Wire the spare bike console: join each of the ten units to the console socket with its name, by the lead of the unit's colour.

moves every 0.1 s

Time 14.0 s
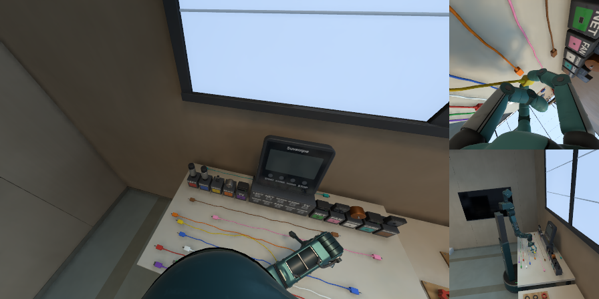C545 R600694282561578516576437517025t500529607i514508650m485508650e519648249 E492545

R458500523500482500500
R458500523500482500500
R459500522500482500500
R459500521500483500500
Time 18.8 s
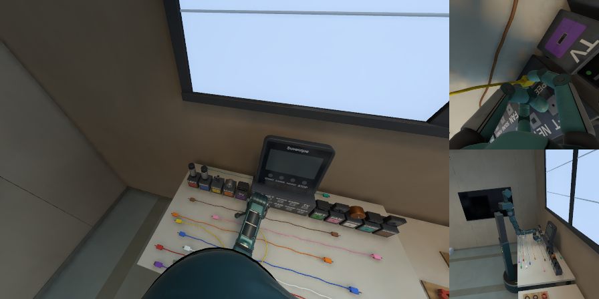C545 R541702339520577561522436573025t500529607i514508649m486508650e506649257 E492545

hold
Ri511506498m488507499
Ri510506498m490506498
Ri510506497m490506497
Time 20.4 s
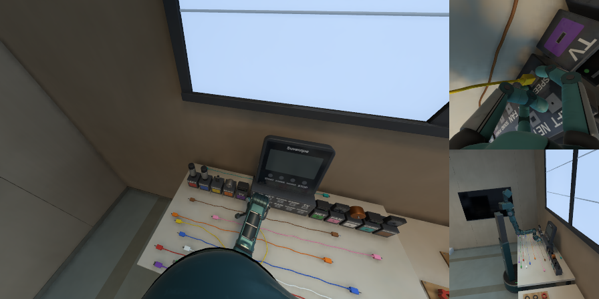C545 R541701337519576562521435573042t500530606i529517652m478512653e505649255 E492545

R490481461500490500500i496498501
R489481462500485500500i492495500
R481483471500482500500i492495500
R472487483499481500500i495497500
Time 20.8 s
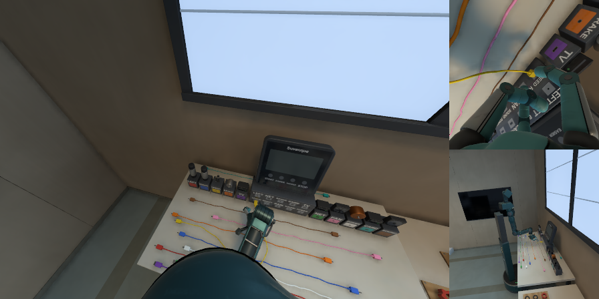C545 R535693322506576565506435576039t500530606i525514653m478513653e500651243 E492545

R465493497499481500500
R462497508499481500500
R462499513499482500500
R462499515500482500500
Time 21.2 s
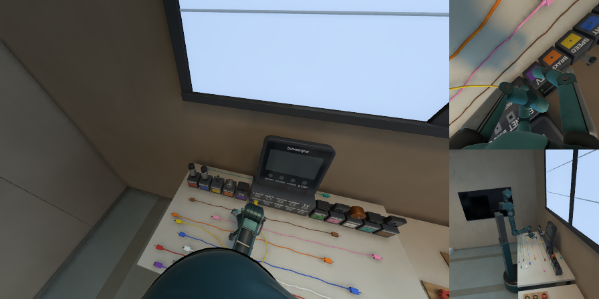C545 R519691323488577562484437576037t500530607i523513653m478513653e498651241 E492545

R462500515500481500500
R463500515500481500500
R463500516500481500500
R462500516500482500500
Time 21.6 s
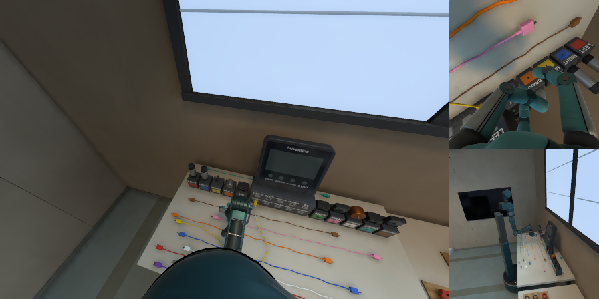C545 R502691330472578557463437568037t500530606i523513653m478513653e499651246 E492545

R462500516499482500500
R462501516499481500500
R462502516500481501500
R462503516500482501500
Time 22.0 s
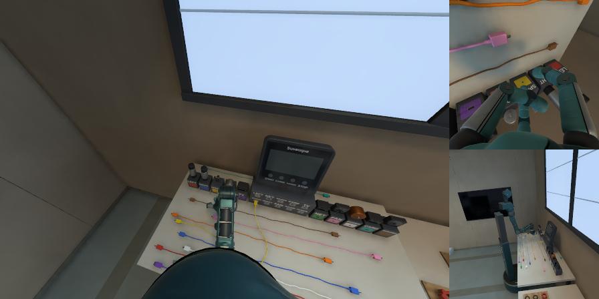C545 R485691336458578546446437556037t500529607i523513653m478513653e498650255 E492545

R462504516499482500500
R462505517500481500500
R462507517500481500500
R463507516500482500500
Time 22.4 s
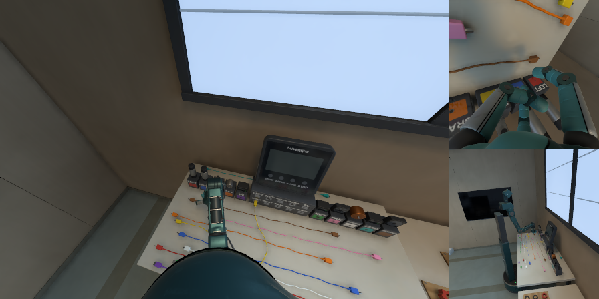C545 R468694343447578532432438539037t500530606i523513653m478513653e494647266 E492545

R466507515500485500500
R471506512500488500500
R483503507500493500500
hold
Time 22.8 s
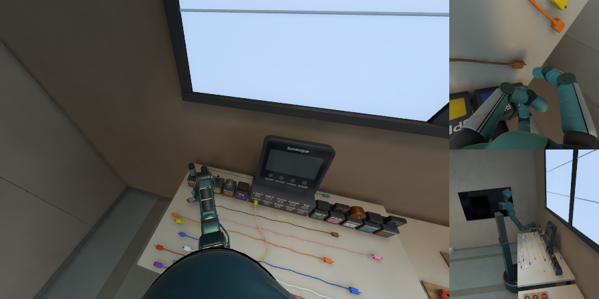C545 R456696348442579522426438527037t500529607i523513653m478513653e490643275 E492545

R500500500
R501499500500500500500
hold
R500502500
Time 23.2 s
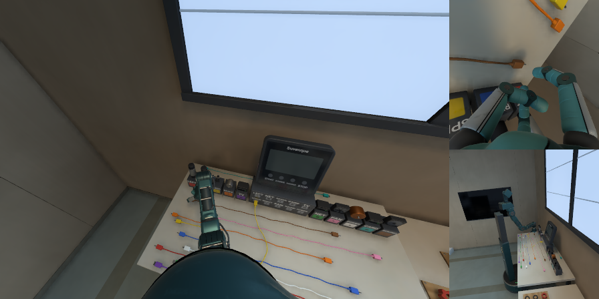C545 R456696348442579521426438527037t500530606i523513653m478513653e489642276 E492545

R498512502500496500500
R498522503500493500500
R498524503500492500500
R499522502499494500500
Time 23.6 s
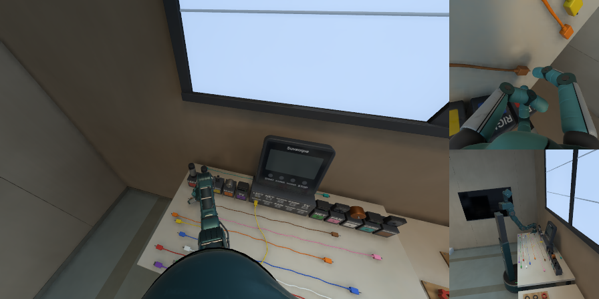C545 R455704349440579516424438520037t500530606i523513653m478513653e489641278 E492545

R500517502500496500500
R500513500
R500507499
R500502500500501499500
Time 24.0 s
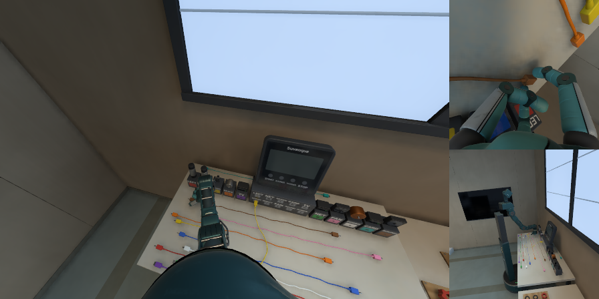C545 R455709349440579514423438518037t500530607i523513653m478513653e489640280 E492545

hold
R500500500
Ri491495500m509495500
Ri481489492m520489491
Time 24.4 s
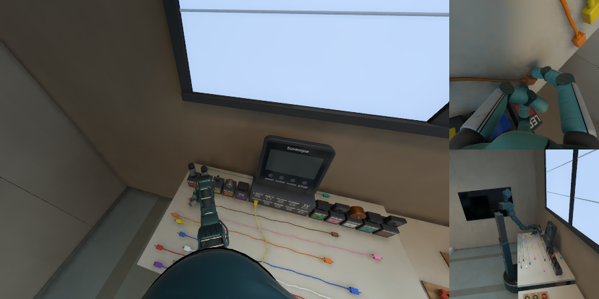C545 R455709349440579514423439518032t500530606i519511653m481511653e489640280 E492545

Ri479488488m521488488
Ri479488487m521488487
Ri479488486m520488486
hold
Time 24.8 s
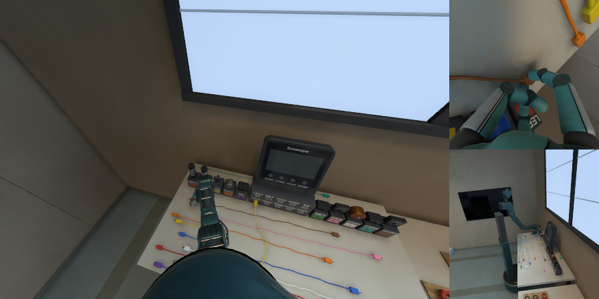C545 R455709349440579514423439518025t500529607i515509651m486508650e489640280 E492545

hold
hold
hold
hold
R500483492500502500500
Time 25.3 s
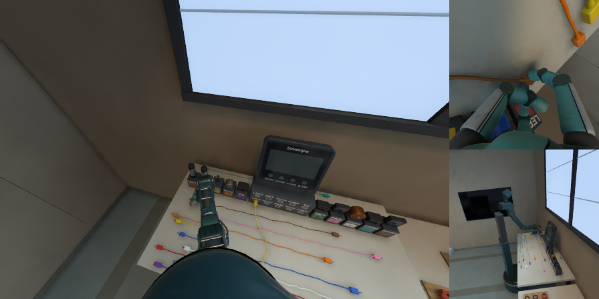C545 R455709349440579514423439519025t500530607i515509651m486508650e489640280 E492545

R502468482500506500500
R512468471500510500500
R523476464500513501500
R531485461500515501500
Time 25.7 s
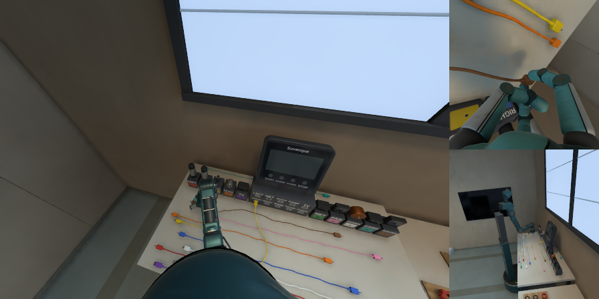C545 R462696336443579524427438530025t500530606i515509651m486508650e492647266 E492545

R536491462500515500500
R538495463500515500500
R539497465500515501500
R541498469500516501500
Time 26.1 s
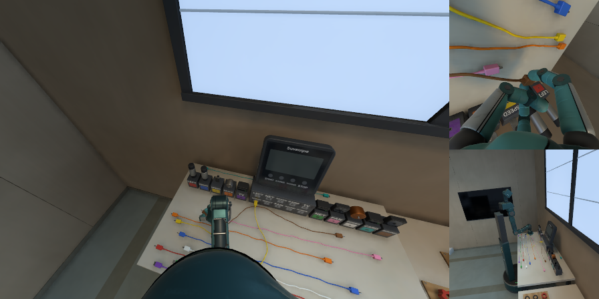C545 R478694321450578537437438546025t500530607i515509651m486508650e497651245 E492545

R544498472500516500500
R546499476500515499500
R547500480500515500500
R548500483500516500500
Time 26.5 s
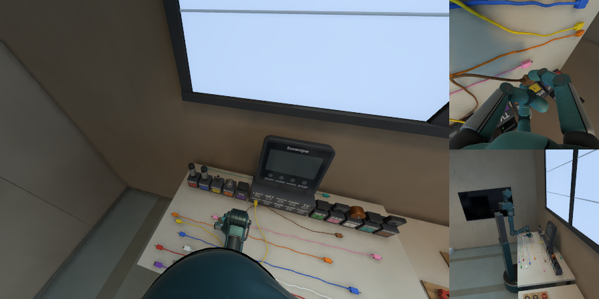C545 R499694312459578548449437559025t500530606i515509651m486508650e496651233 E492545

R549500484500516499500
R550500485500516499500
R550501485500516500500
R550501486500516500500
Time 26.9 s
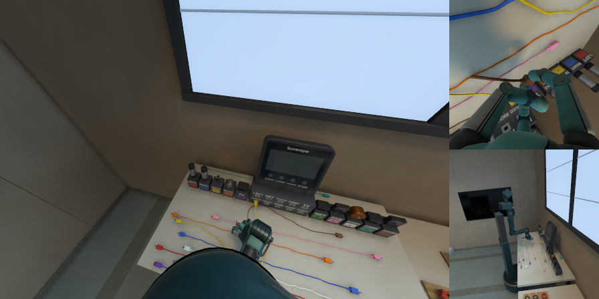C545 R521694305472578556465437569025t500530607i515509651m486508650e493651232 E492545

R550501487500516499500
R550501489500516499500
R551501493500516499500
R552502498500516500500
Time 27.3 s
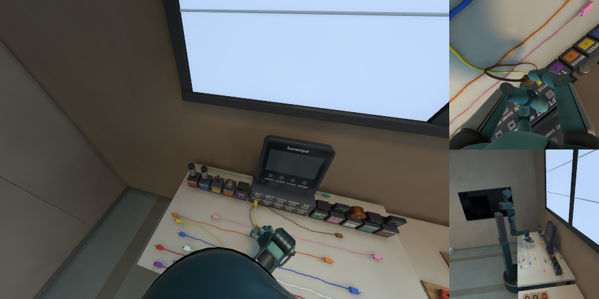C545 R543694301486577562482436575025t500530606i515509651m486508650e496651237 E492545

R552503502500516500500
R551503507499516499500
R550504511499516499500
R549505514500516500500
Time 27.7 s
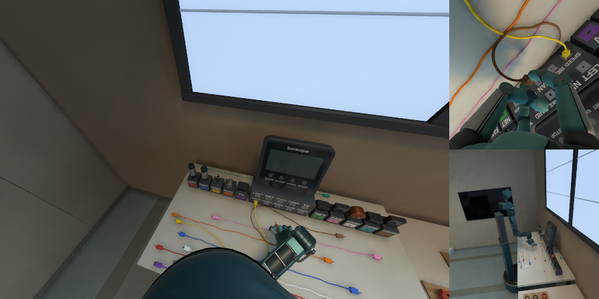C545 R565696304501577563500437577025t500530607i515509651m486508650e508650245 E492545

R546506517500516500500
R540508523500515499500
R532510527500513499500
R521511527500509500500
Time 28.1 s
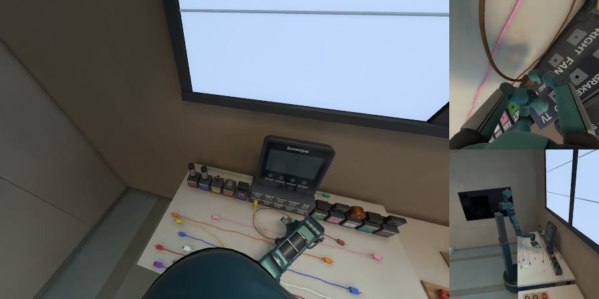C545 R582700314514577562516436576025t500530606i515509651m486508650e520647254 E492545

R510510524500505500500
R503506514
hold
hold
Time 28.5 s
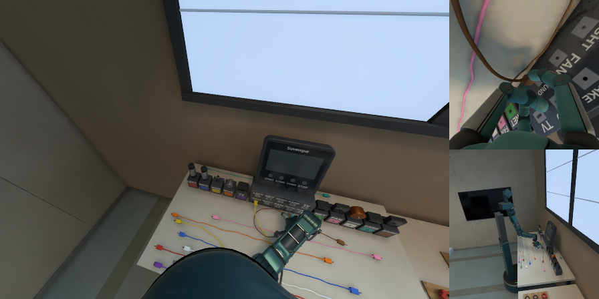C545 R583702319515577562518436575025t500530607i515509651m486508650e524644258 E492545

hold
hold
hold
R502501505501501499500
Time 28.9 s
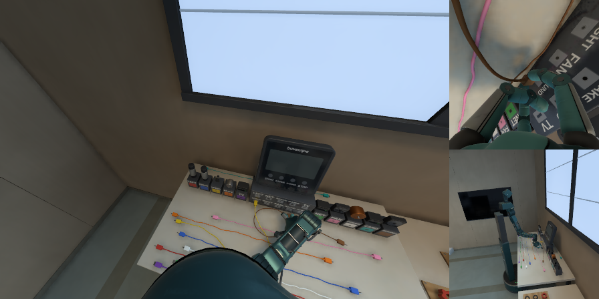C545 R583702320516577562518436575025t500530606i515509651m486508650e524644258 E492545

R503501510502501498500
R504500514
R505500517
R505501516501500503500
